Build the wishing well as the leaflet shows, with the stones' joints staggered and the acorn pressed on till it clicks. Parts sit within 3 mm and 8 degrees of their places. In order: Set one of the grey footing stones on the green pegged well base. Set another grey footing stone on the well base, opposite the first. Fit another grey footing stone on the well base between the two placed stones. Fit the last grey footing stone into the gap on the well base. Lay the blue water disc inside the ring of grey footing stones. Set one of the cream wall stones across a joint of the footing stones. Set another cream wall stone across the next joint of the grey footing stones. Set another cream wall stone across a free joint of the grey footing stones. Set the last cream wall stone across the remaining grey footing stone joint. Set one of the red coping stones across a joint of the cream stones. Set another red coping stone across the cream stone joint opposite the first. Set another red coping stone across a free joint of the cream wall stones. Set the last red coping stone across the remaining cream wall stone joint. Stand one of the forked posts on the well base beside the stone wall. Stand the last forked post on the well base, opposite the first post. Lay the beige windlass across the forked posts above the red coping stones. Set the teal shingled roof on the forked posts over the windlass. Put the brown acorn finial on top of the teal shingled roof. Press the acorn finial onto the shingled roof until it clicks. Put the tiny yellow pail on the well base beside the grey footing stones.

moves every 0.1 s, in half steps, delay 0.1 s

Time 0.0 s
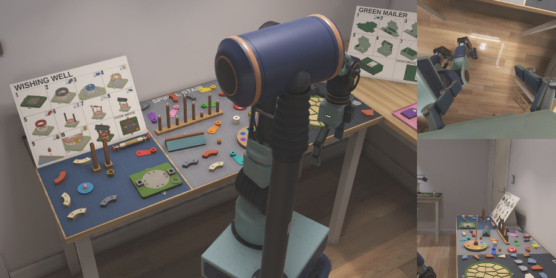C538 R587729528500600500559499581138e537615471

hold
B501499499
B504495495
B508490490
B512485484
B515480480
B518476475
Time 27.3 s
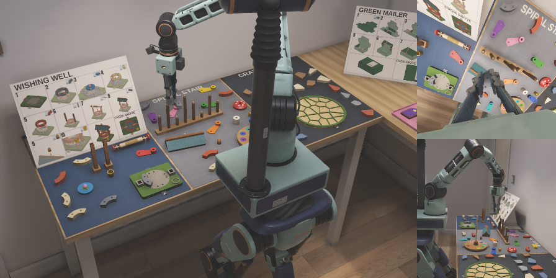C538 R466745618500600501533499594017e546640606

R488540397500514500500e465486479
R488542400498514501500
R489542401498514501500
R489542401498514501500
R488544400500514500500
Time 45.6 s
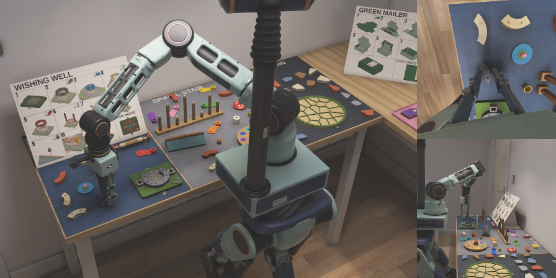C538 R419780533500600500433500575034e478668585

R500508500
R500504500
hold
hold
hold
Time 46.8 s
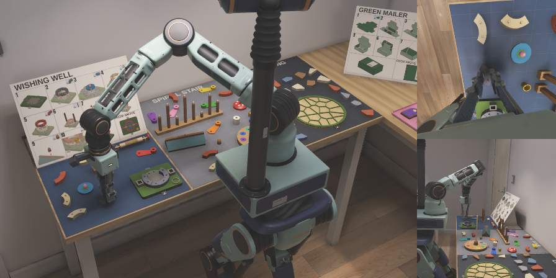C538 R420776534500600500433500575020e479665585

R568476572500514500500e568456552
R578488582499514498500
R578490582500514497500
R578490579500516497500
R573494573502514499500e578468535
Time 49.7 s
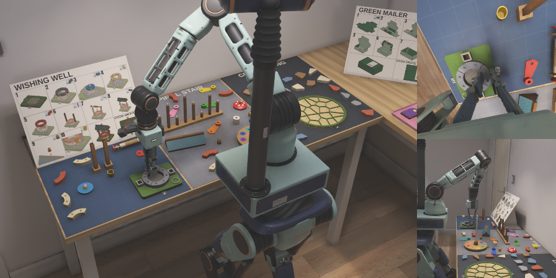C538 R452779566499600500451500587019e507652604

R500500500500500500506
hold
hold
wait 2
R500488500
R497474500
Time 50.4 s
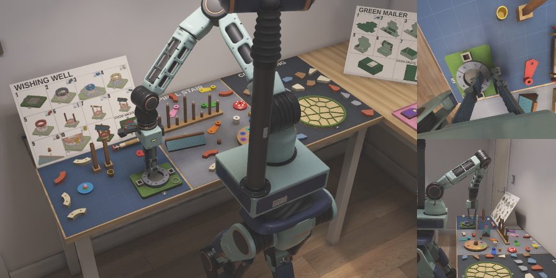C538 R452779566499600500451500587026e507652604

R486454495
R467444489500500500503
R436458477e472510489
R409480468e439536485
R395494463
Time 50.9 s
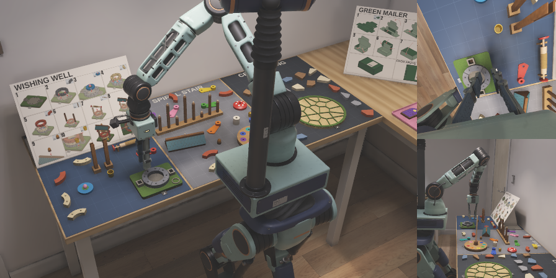C538 R444768563499600500451500587029e507650602

R394496464
R395494463
R397494464e429548458
R397494464e431552454
R403498467e436550450
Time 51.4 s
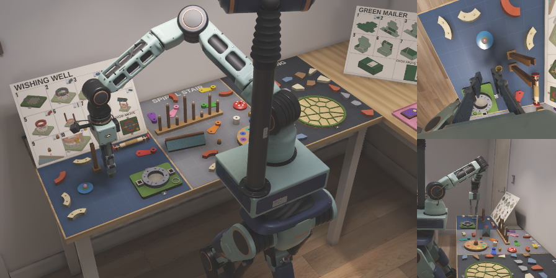C538 R416766554500600500451500587029e486662593

R424512474
R447528482501500502500
R472530493
R489524498
R497512502
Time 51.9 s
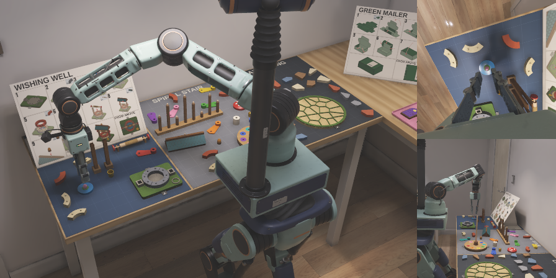C538 R398770548501600500451500587029e474674582

hold
hold
hold
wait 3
R500510500
R500520500
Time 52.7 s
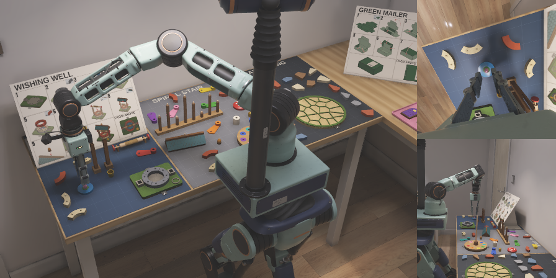C538 R397771548500600500451500587029e473675582

R502530499
R502534499
R500528500
R498520501500500500472
R500510500
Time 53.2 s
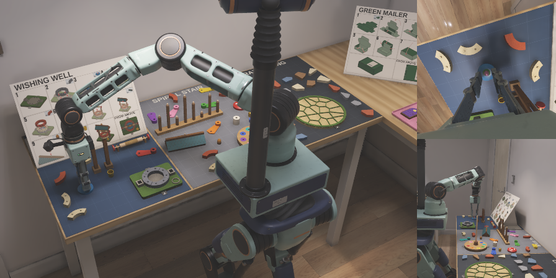C538 R398779548500600500451500587029e472678582

hold
hold
R500500500
hold
hold
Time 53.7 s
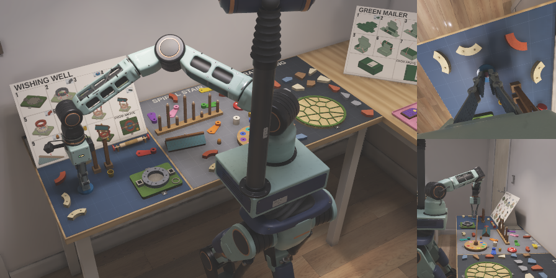C538 R398780548500600500451500587013e472679582

hold
R500490500
R500476500
R508456501e513480511
R520446503e522466516
R550454510e539450529
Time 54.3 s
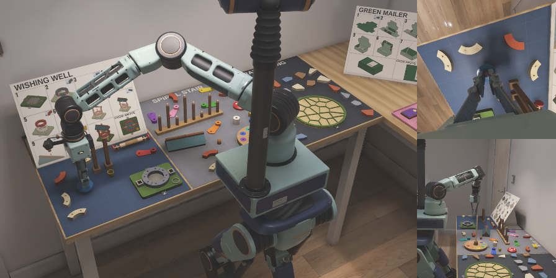C538 R398775548500600500450500587012e473676583

R581470515e554442542
R596484519
R599490519
R599494519
R600492521499500498500e567452533
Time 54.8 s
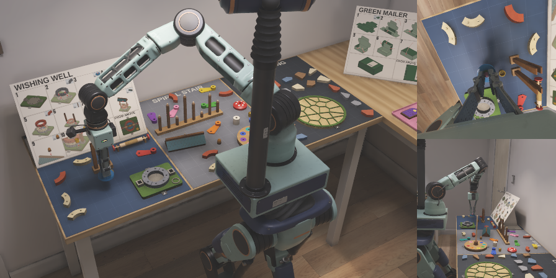C538 R419767552499600500451499587012e487661592

R599492519e566456529
R599492519e568456522
R595492517e566458516
R586498516e560466510
R564514513e536482508
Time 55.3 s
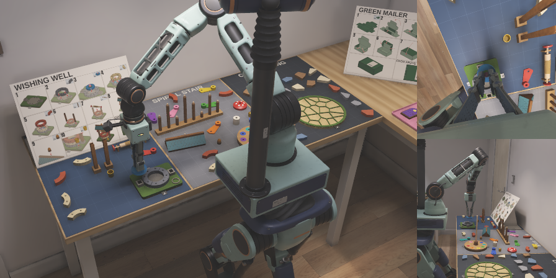C538 R446765556499600500451499587012e506647599

R540528508e512498506
R520528503e496506505
R508520501502498499500
R502510499
hold
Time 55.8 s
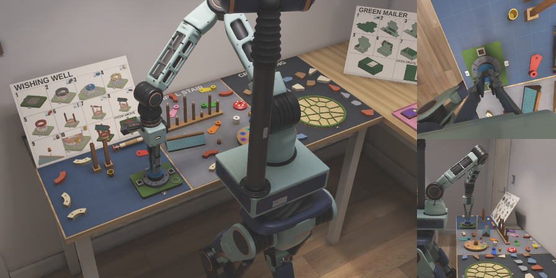C538 R456770558500600500450500587012e510646600

R498500501
hold
hold
hold
hold
R500510500
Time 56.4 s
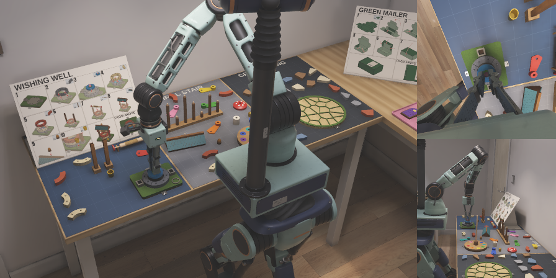C538 R456771558500600500450500587012e510646600

R500518500
R500524500
R500524500
R500520500
R500514500
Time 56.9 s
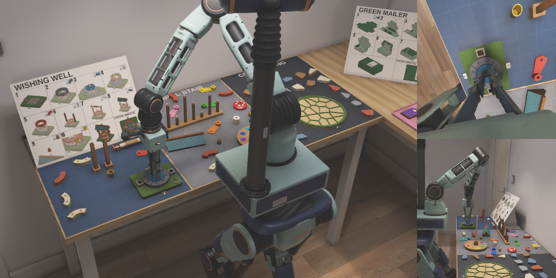C538 R456776558500600500450500587012e507648600

hold
hold
R500504500500500500510
R500504500500500500508
R500502500
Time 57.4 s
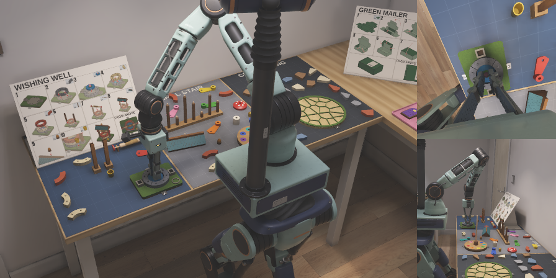C538 R456777558500600500450500587017e506649600

hold
hold
hold
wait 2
R500488500
R498474501
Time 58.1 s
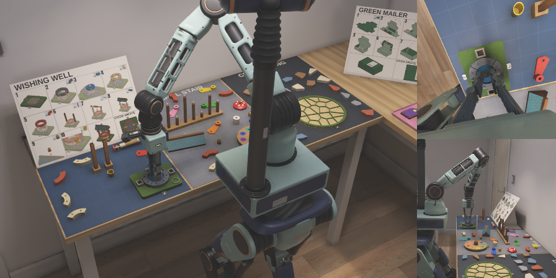C538 R456777558500600500450500587021e506649600

R490450503500502500500e526482501
R474432509500504500513e530482503
R449430518500504500500
R423436524500506500500
R410442526499508498500
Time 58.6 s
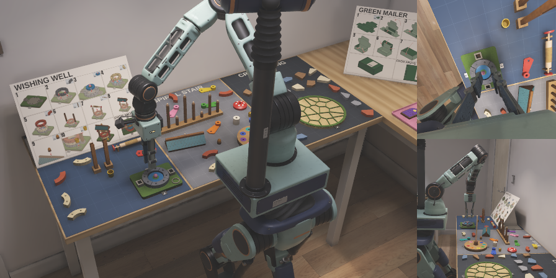C538 R450764560499600501452499588031e511645600

R409444528499510498500
R408450530500510500500
R405458530501508502500e455530493
R399476532501508502500e442544493
R396494534501510502500
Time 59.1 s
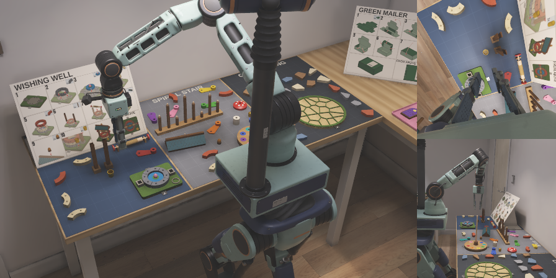C538 R425749569500600500459500591034e502651598

R392502535501512502500
R393504534501510502500
R399514532501510502500
R407532529501508502500
R437566519502506503500
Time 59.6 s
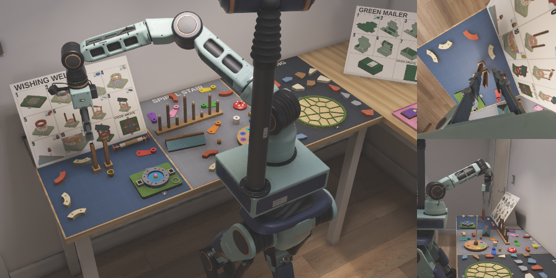C538 R397749578501600499468501595034e482667591

R470590510e475556496
R489588506e487546509
R497572502
R500548500
R500530500
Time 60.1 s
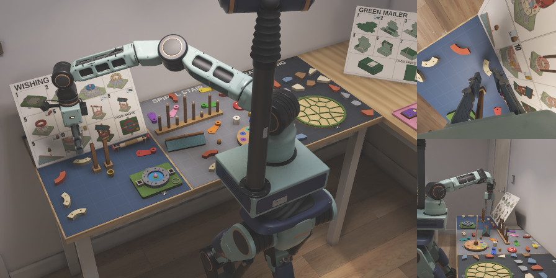C538 R388769581500600500470500596034e474682588

hold
R500504500
hold
hold
hold
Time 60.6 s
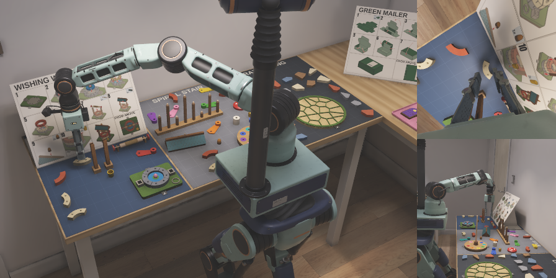C538 R388772581500600500470500596034e474684589

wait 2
R499510498
R499522498
R500534500
R500536500
R500530500
R499520498500500500467
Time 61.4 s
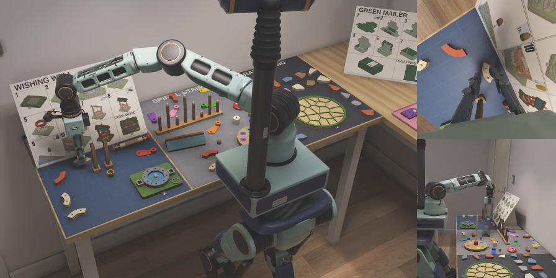C538 R388779581500600500470500596034e473687589

R500510500
hold
R500500500
hold
hold
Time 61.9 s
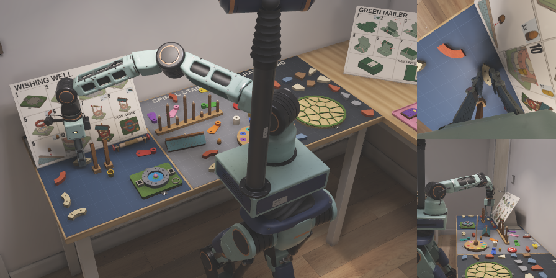C538 R388781581500600500470500596020e472688588

R500500500
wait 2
R500490500
R500476500
R502452499
R503432498
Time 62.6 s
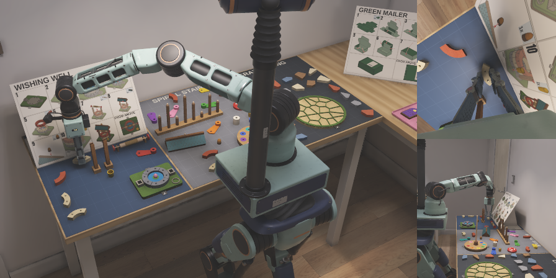C538 R388778581500600500470500596019e473687588

R508412497500502500500e515458504
R514402495499504498500
R521400492499506498500
R531408485499508498500
R555438474500514500500
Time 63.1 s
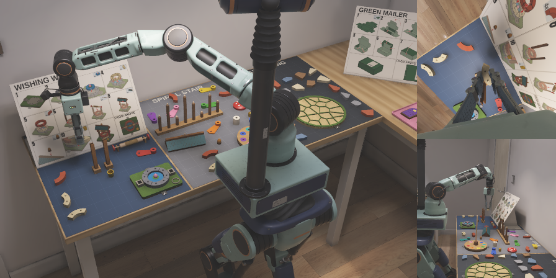C538 R392753579499600500474500596019e478674589

R578470465500520500500e560430528
R592490460499522498500e563434525
R594498458499522498500e559440516
R595508457499524498500
R592516457499522498500
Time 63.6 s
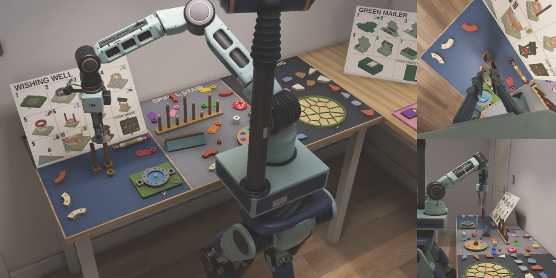C538 R414747569499600501492499600019e493654594

R588526457499522498500
R589536459499522498500
R588540460499522498500e532470489
R586542461499522498500e526474488
R581540462499520498500e520474483
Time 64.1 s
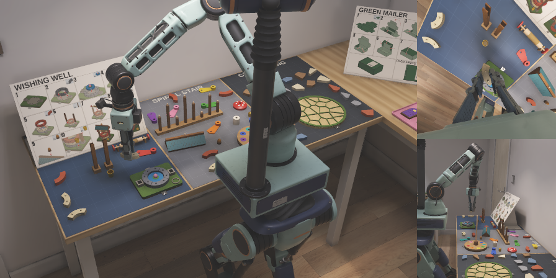C538 R438756557499600501513499599019e505642591

R575540464499518498500e513476478
R555544474499514498500e498490484
R533544483500508500500e487504492
R515536494
R506524498
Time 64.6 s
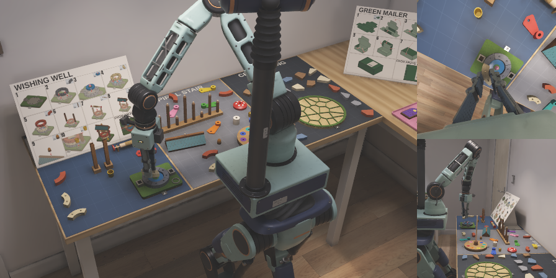C538 R453768550499600501526500597019e507638587

R500512500
hold
hold
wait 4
R499506498500502500500
R499512498500504500500
